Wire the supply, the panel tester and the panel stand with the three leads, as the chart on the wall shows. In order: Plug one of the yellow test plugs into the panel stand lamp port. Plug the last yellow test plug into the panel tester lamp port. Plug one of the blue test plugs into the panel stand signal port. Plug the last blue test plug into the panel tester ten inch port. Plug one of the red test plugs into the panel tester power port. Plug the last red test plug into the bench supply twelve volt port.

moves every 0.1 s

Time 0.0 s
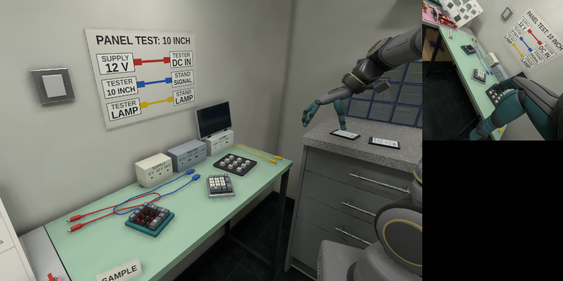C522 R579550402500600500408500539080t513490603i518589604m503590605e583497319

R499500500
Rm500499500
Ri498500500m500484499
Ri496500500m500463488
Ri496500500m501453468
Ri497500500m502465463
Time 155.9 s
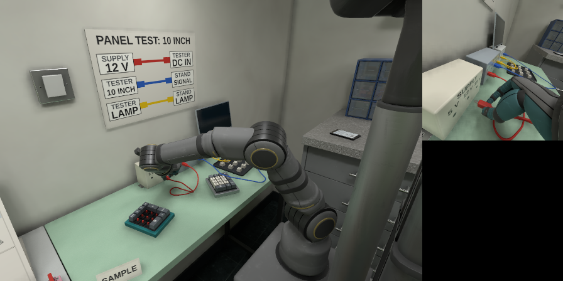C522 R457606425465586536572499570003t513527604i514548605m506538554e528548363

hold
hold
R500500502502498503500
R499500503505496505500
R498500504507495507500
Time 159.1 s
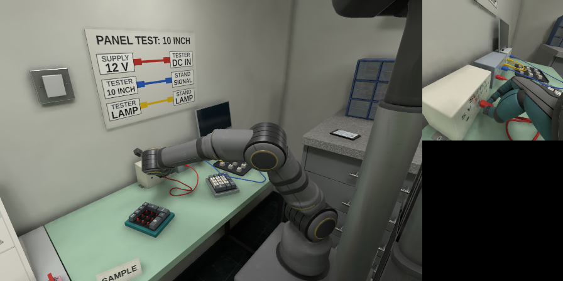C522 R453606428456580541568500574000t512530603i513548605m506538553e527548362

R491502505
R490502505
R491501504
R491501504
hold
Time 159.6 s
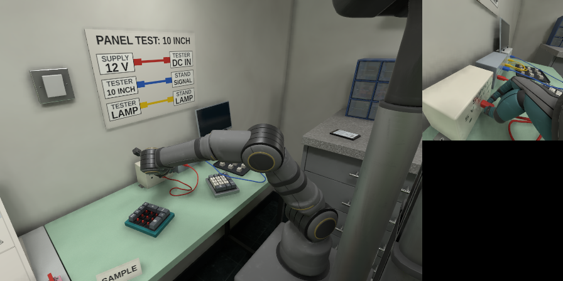C522 R452606429456580541568500573000t510531603i513549605m506538553e526549362

hold
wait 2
R495501502
R498501502
R500501502
R502501503
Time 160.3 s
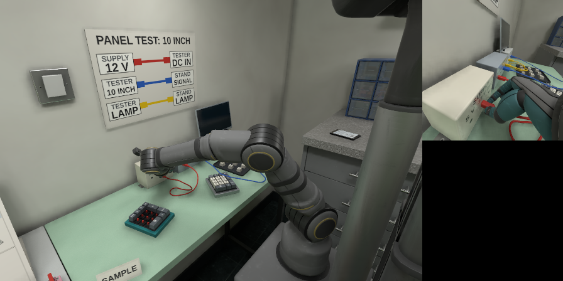C522 R451606429456580541568500574000t509531603i513549605m506538553e526549362

R502501502
R502500502
R502500502t505526487i506472484
hold
hold
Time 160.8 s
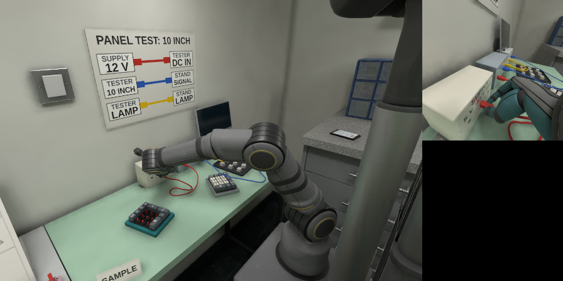C522 R452606429455580541567500574000t510530603i513548605m506538553e527548362

hold
hold
Rt503514495i503485494
Rt501500500i500499500
Rt500499500i499501500
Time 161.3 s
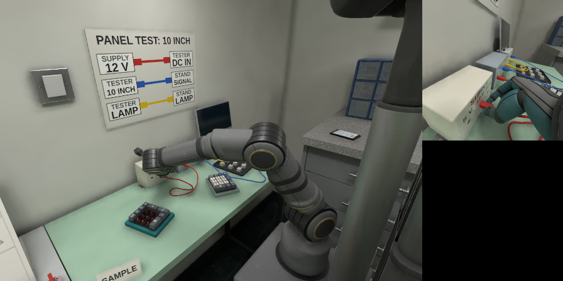C522 R452606429455580541567500574002t510529603i515548605m506538553e528548362

Rt500499500i499502500
Rt500499500
Rt500498500i499503500
Rt501495500i499505500m500499504
Rt502495501i499505500
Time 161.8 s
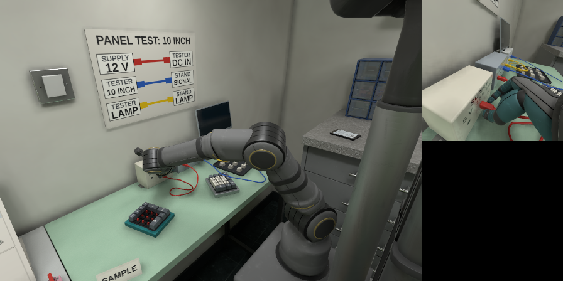C522 R452606429455580541567500574008t510524604i513553605m506537555e528548362

Rt503497501m500499506
Rm500500505
hold
hold
R504492497m499500502
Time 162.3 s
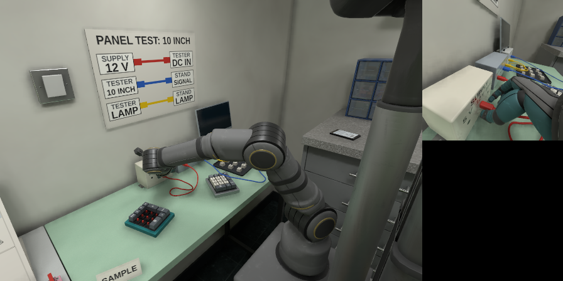C522 R452606429455580541567500574012t513522605i512556605m506537560e528548362

R509482492
R513469488
R516459486t500498500i500502500m500500501
R519451483t500493500i500508500
R522447481t500488500i500513500
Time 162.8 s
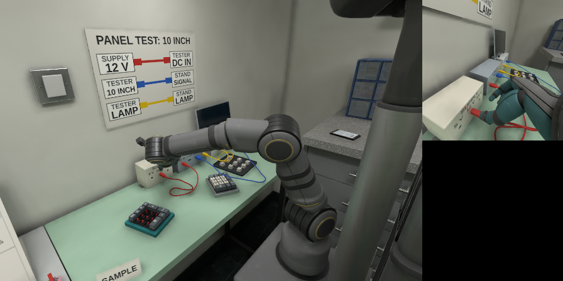C522 R457593424455580540567500574018t513518605i513561606m505536562e535544363

R524446478t500488500i500512500
R524449478
R523456479
R521462482
R517470485
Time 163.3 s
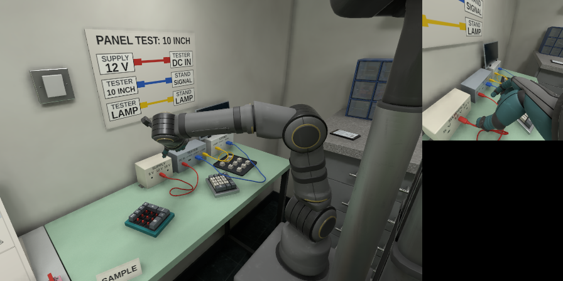C522 R466576416455580540567500574032t513508605i513570606m505536562e548539366

R513476488
R509485492
R505491496
hold
hold
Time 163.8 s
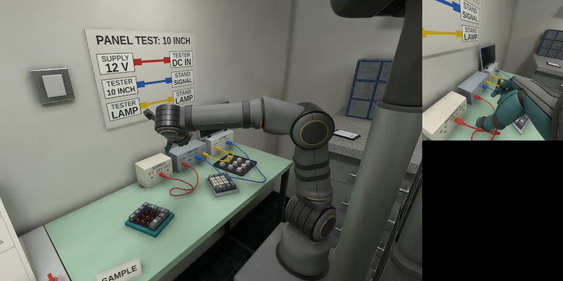C522 R469571414455580541567500574033t513508605i513570606m505536562e552538367

hold
hold
hold
hold
hold
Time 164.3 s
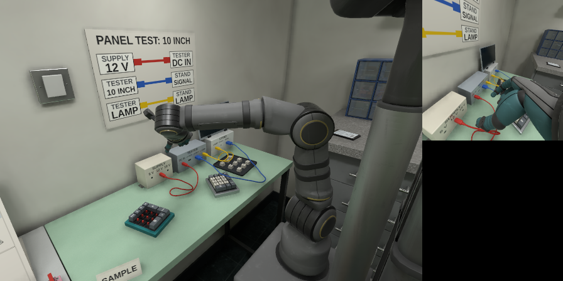C522 R469571414455580541567500574033t513508605i513570606m505536562e552538367

hold
hold
hold
hold
hold
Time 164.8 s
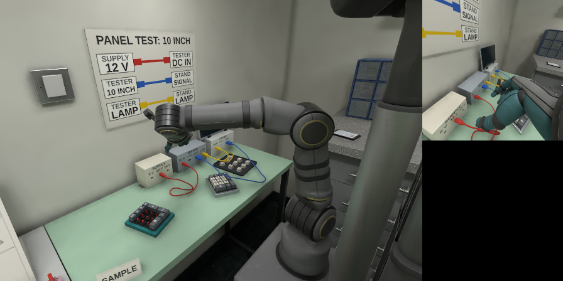C522 R469571414455580541567500574033t513508605i513570606m505536562e552538367

done
